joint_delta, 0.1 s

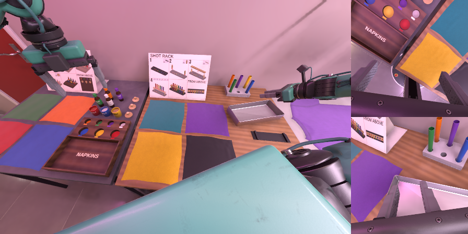R joints 16 127 -62 111 31 25 -113, 418 -640 1018, 74 20 -65, 24 -97 -2, 37. L joints 118 37 -93 105 -65 98 -111, 514 138 1193, 0 0 -100, 0 -100 0, 110. Torso joints 632. Base. Camera 126 -28 1418, 60 -22 -77, -35 -94 0

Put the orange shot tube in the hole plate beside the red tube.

R471465575495524388548500 B500500500
